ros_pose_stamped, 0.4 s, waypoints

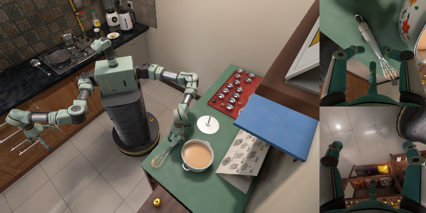R 427 -484 188, 0 0 -100, 0 100 0, 142, tips 0 -82 147, 71 41 147, -71 41 147. L 535 334 60, 14 -16 -98, 77 64 0, 45, tips 0 30 147, 26 -15 146, -27 -15 147. Base. Camera 1053 199 1069, -63 6 -77, 18 98 -6
right_pose: {position: {x: 0.4267, y: -0.4841, z: 0.1883}, orientation: {x: 0.000, y: -1.000, z: 0.000, w: 0.001}}
right_gripper: {position: 0.1421}
right_thumb: {thumb_x: 0.0000, thumb_y: -0.0818, thumb_z: 0.1467}
right_index: {index_x: 0.0707, index_y: 0.0408, index_z: 0.1467}
right_middle: {middle_x: -0.0707, middle_y: 0.0408, middle_z: 0.1467}
left_pose: {position: {x: 0.5349, y: 0.3344, z: 0.0598}, orientation: {x: 0.420, y: 0.901, z: -0.043, w: 0.097}}
left_gripper: {position: 0.0446}
left_thumb: {thumb_x: 0.0000, thumb_y: 0.0302, thumb_z: 0.1468}
left_index: {index_x: 0.0261, index_y: -0.0152, index_z: 0.1464}
left_middle: {middle_x: -0.0266, middle_y: -0.0150, middle_z: 0.1467}
base: {forward: 0.0000, left: 0.0000, turn_left: 0.000}

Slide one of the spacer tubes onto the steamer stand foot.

left_pose: {position: {x: 0.5045, y: 0.3247, z: 0.1155}, orientation: {x: 0.530, y: 0.844, z: -0.024, w: 0.074}}
left_gripper: {position: 0.0221}
left_thumb: {thumb_x: 0.0000, thumb_y: 0.0184, thumb_z: 0.1428}
left_index: {index_x: 0.0123, index_y: -0.0071, index_z: 0.1412}
left_middle: {middle_x: -0.0125, middle_y: -0.0075, middle_z: 0.1415}
base: {forward: 0.0000, left: 0.0002, turn_left: 0.000}
